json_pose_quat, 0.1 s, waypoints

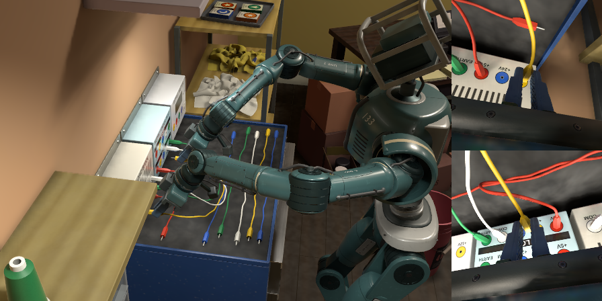R 635 26 89, 58 -5 -82, 6 100 -2, 13. L 644 287 99, 58 2 -82, -3 100 0, 13. Base. Camera 319 1377 1082, 11 -81 -57, -99 -15 3
{"right": {"position": [0.635, 0.026, 0.089], "rotation": [0.303, 0.028, 0.952, -0.017], "gripper": 0.013}, "left": {"position": [0.644, 0.287, 0.099], "rotation": [0.302, -0.014, 0.953, 0.004], "gripper": 0.013}, "base": [0.000, 0.000, 0.000]}

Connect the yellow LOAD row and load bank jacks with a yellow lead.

{"right": {"position": [0.644, 0.033, 0.080], "rotation": [0.304, 0.007, 0.953, -0.010], "gripper": 0.000}, "left": {"position": [0.649, 0.286, 0.094], "rotation": [0.302, -0.013, 0.953, 0.003], "gripper": 0.000}, "base": [0.001, 0.000, 0.000]}
